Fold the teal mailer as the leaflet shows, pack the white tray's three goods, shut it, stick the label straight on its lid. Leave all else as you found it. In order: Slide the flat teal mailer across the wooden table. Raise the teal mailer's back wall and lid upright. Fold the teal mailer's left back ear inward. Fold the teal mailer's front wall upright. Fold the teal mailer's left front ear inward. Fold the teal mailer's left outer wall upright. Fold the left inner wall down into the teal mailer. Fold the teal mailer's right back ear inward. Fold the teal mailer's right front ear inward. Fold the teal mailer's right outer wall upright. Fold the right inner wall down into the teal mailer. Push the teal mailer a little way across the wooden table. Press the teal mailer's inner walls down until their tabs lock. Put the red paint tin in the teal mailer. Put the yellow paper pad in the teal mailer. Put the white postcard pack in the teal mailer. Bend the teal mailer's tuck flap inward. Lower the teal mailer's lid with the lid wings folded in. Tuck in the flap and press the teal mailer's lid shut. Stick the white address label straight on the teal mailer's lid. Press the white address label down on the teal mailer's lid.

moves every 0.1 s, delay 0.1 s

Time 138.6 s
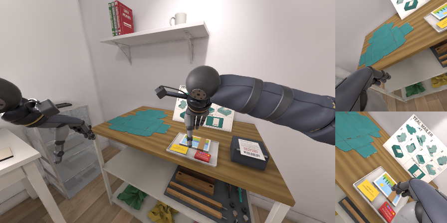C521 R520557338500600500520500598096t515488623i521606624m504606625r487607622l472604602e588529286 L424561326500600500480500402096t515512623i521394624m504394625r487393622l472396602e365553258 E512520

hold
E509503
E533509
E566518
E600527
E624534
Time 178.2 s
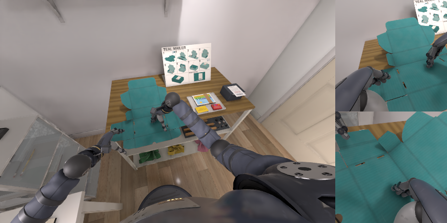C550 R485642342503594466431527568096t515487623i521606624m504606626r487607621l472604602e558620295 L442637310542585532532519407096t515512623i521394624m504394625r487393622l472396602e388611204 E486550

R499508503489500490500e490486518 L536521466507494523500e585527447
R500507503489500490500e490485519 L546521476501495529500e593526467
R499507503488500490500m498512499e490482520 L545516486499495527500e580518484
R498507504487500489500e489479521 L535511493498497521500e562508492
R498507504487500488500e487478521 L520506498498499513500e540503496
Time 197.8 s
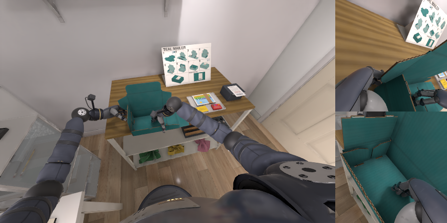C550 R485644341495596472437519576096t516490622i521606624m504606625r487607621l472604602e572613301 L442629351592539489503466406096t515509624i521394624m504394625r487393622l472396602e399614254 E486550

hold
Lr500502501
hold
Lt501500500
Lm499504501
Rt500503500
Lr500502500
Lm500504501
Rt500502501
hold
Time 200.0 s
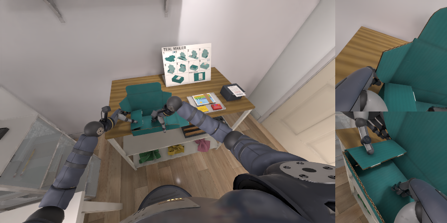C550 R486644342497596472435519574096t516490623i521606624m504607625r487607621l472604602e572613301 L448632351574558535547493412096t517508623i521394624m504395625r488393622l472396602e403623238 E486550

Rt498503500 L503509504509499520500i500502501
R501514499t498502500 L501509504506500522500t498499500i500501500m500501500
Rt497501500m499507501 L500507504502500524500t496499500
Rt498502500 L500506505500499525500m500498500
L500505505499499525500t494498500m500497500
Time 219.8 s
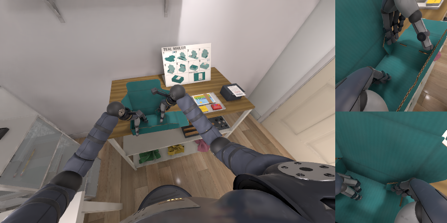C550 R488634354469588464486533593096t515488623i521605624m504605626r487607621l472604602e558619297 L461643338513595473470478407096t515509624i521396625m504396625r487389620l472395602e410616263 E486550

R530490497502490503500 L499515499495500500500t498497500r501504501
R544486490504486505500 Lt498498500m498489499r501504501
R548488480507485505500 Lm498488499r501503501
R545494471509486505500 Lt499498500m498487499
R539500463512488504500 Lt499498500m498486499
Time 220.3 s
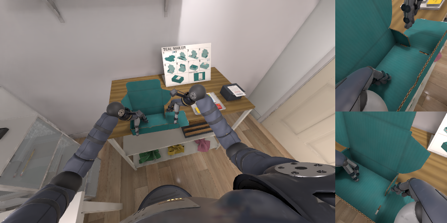C550 R507627346470589466465522591096t515488623i521604625m504606625r487607621l472604602e574619292 L461643339514596474470479407096t514509623i521396625m504397625r487392621l472395602e410616262 E486550

R533504458515490504500 L498514499t499499500m498485499
R523512458513493505500 Lr500502500
R514520464510495505500 Lt499500500m498484499
R504526479507497504500e510503448 Lm498484498r500501500
R497528495505498503500 Lt499499500m498483498r500499500
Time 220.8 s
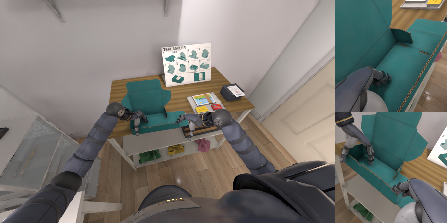C550 R520633326466593484451497587096t515488623i521604625m504606625r487607621l472604602e596621261 L461643339514596474470479407096t515509623i521396625m504396626r488394621l472395602e410616263 E486550

R493521513500496502500
R492511528495491501500 Lm498483497
R489503537492487500500 Lm497483497
R484500538491485498500 Lm497482497
R477497528493484496500
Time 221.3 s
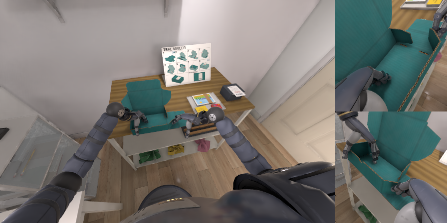C550 R516639335467591475439500579096t515488623i521603625m504606625r487607621l472604602e594621266 L461643339514596474470479407096t515508623i521396625m504396626r488393621l472395602e410616262 E486550

R471497515495485495500i500504499 Lm497481496
R471498502496488495500i500505498 Lm497480496
R475499493496491496500
R483500487497494497500i501504499 Lt499499500m497479495
R490500485497496498500
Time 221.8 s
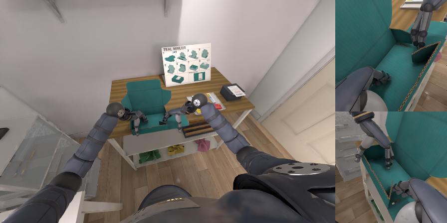C550 R504637336482590461423512562096t515488623i520606624m504606625r487607621l472604602e583619287 L461643338514596474470479407096t516509623i521396625m504396626r488393621l472395602e410616262 E486550

R497501491498499500500 Lm497479495
R505502500498504502500i502499500 Lm497479495
R523503507496513508500e517505475 Lm497479495
R539505509494522514500i501500500e527507456 Lt498498501
R542507506495527517500e527508442 Lm497478495
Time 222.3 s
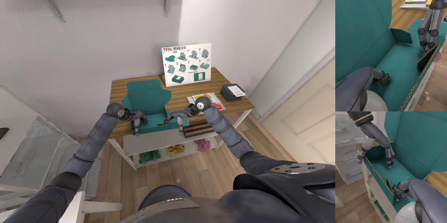C550 R509637333471587459429510570096t515488623i522604625m504606625r487607621l472604602e586620282 L461643338514596474470479407096t517509623i521396625m504395625r488393621l472395602e410616262 E486550

R536509501498529519500i500502499e517510433
R526515492502528520500i499502499e502512419 Lt498498500
R517522483506528521500 Lt498498500
R509528474510528522500
R505530470512527520500i500503499 Lt498498500
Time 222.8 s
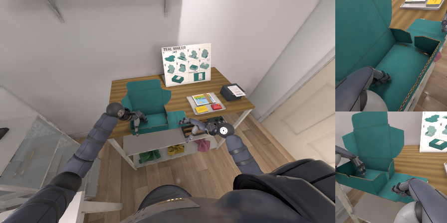C550 R522643329427567489474487596096t515488623i521603625m504606625r487607621l472604602e590625243 L461643338514596474470479407096t516509623i521396625m504395625r488393621l472395602e410616262 E486550

R503521480508519512500
R501510495
hold
hold
hold
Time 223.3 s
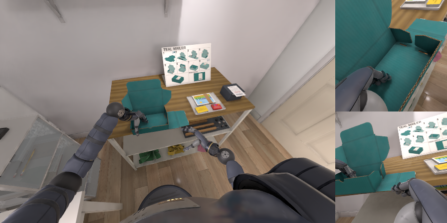C550 R523649322418555512498475597096t515488623i521604625m504606625r487607621l472604602e579624217 L461643338514596474470479407096t515508623i521396625m504393625r488393621l472395602e410616262 E486550

hold
R498502504
R498503506 Lm497481496
hold
hold
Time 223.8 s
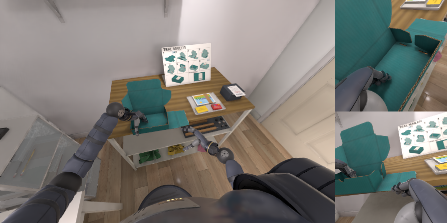C550 R522649323417555512497476597096t515488623i521604625m504606625r487607621l472604602e579624218 L461643338514596474470479407096t515508623i521396625m504393625r488393621l472395602e410616262 E486550

Lm497481496
Lm497482496
hold
Lt499499500
Lt499499501
Lm497483497
hold
hold
Lt499498500
hold
hold
Lm497484497
Lt500499500
hold
Lt499498500
hold
Lm496484497
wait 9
Lm497484498
hold
hold
Lm497484497
hold
hold
Lm497484496
hold
hold
hold
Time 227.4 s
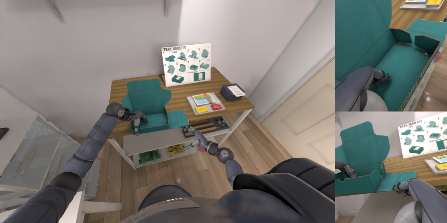C550 R522649323418555512497476597096t515488623i521604625m504606625r487607621l472604602e579624218 L461643339514596474470479407096t516508623i521396625m504393625r488393621l472395602e410616262 E486550

hold
hold
hold
hold
hold
hold
Lt498499501
hold
hold
hold
Lt499497500
Lt499498499
Lt499498500
Lm497485497
hold
Lt499499500
Lm498485498
hold
hold
Lm497485498
hold
hold
hold
hold
Lt499499500
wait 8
Lm497484497
hold
hold
hold
hold
Lm496484497
hold
hold
hold
hold
hold
hold
R494517503507501500500e501500500
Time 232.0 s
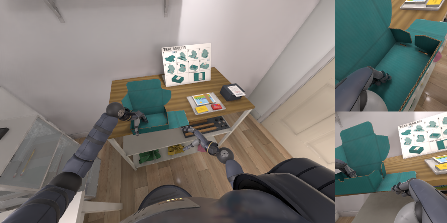C550 R522649323418555512497476597096t515488623i521604625m504606625r487607621l472604602e579624218 L461643339514596474470479407096t516508622i521396625m504394625r488393621l472395602e410616262 E486550

R490532503513501500500 Lm497484497
R490534504512501500500e478507500
R490522506508501500500e484506504
R492512512e500505512
R493506520e512505521
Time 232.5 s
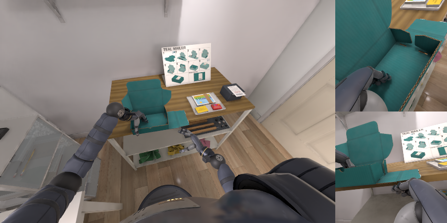C550 R518660324417552522499460592096t515488623i521604625m504606625r487607621l472604602e573626218 L461643339514596474470479407096t515508622i521396625m504394625r488393621l472395602e410616262 E486550

R494503524e513504523
R495501522e508504520
R496494514e508501512
R497483507497500500500e517496506
R498476503494500500500
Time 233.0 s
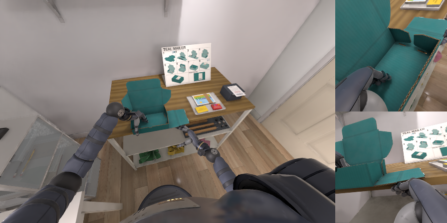C550 R515660333418552522499460591096t515488623i521604625m504606625r487607621l472604602e578628228 L461643339514596474470479407096t515508622i521396625m504393625r488393621l472395602e410616262 E486550

R497473502492499501500
R495471503489496502500i501504499e528490518 Lt500499500
R492472506484493504500i501505498 Lm497487498
R491478515482491504500i502505498
R490484526484489504500
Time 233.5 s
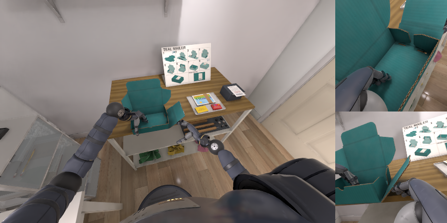C550 R513646333415553508494476597096t515488623i520603625m504606625r487607621l472604602e591624235 L461643339514596474470479407096t515508622i521396625m504392625r488393621l472395602e410616262 E486550

R491490538487490504500 Lt500501500
R492495546491493505500i502502499 Lm497488498
R492498549494495504500i502502500
R492500550496497503500i502501500
R490500546497501503500 Lt500499500m497488498
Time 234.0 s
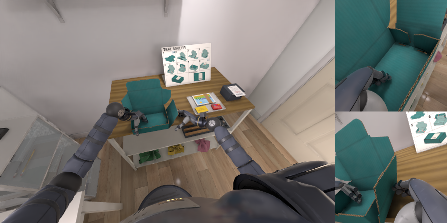C550 R509640350412545484481496598096t515488623i521607623m504606625r487607621l472604602e589625262 L461643339514596474470479407096t515509622i521396625m504392625r488393621l472395602e410616262 E486550

R486500539496505504500i502499500 Lm497488499
R484499528494505504500
R483498516493500504500i501499500 Lm498488499
R482496508491492502500i499499501 L499515499493501501500m498489499
R482493506489484500500t503502501i498499501 L498515499493502501500
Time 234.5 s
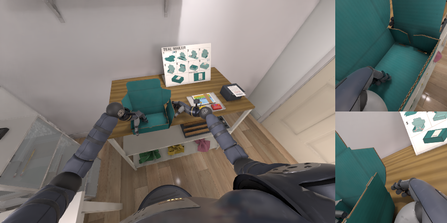C550 R502638367409537483483504598096t513486622i523607623m504606625r487607621l472604602e579625278 L461643339514596474470480407096t516508622i521396625m504392625r488393621l472395602e410616262 E486550

R487491504488483498500t504503501 L498515499493503501500
R494489501489489495500 L497515499493505500500
R498487496489496492500t504502501 L497515499493505501500
R499485492488500490500 L497515499493504501500m498489499
R498489493491501492500
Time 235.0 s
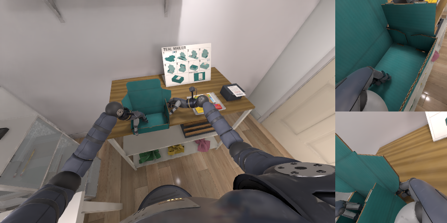C550 R497632365417535457463525590096t515489623i521606624m504606625r487607621l472604602e578618292 L460643339512596474465480409096t518509622i521396625m504393625r488393621l472395602e409616263 E486550

R498496498496501496500 Lt496499500
hold
Rt501500500m500496501r501496502
Rr501495502 Lt495499500
Rm500495501r501494502
Rr501494502
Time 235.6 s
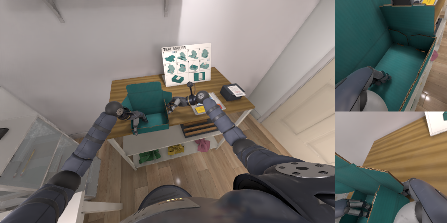C550 R497629363419538455467534588096t516488623i521606624m504609625r487610621l472604602e580616293 L460643339512596474463480409096t517508622i521396625m504394625r488393621l472395602e409615263 E486550

Ri501499501m500495501r501493502
Rt501500500m500495501 Lt496499500
Rm500494501r501493502 Lm498488498
Ri500501500m501494501r501493502
Rt500501500r501492501 Lt496499500
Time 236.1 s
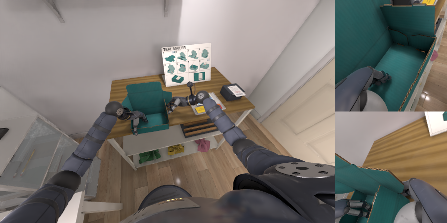C550 R497629363419538455467534588096t516488623i522605624m503607625r487609621l472604602e580616293 L460643339512596474463480409096t516509622i521396625m504394625r488393621l472395602e409615263 E486550

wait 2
Rt499502500
Rr501494502
hold
Rt500502500 L498515498494501501500
Rt500503500
hold
Rt501502501 Lt497499500
Lm498488499
hold
Rr500493502
hold
